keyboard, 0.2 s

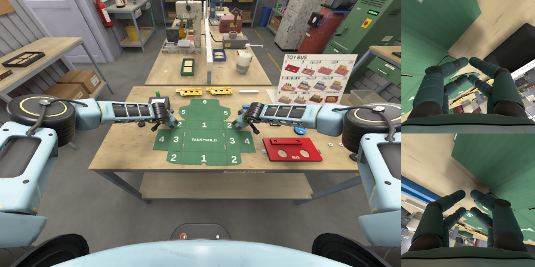R 223 562 518, 0 85 53, -82 31 -49, 7, tips 19 -12 131, 19 12 131, -19 12 131, -19 -12 131. L -170 553 528, 0 81 58, -72 -41 57, 0, tips 19 9 129, 19 -7 128, -19 -7 128, -19 7 128. Base. Head 0 52. Camera 1442, 0 79 62, 100 0 0

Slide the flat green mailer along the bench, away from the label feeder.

R> d1 f3 w1 L> f7 s1 x1 thumb 0 4 3 index 0 -4 3 middle 0 -5 4 ring 0 3 4
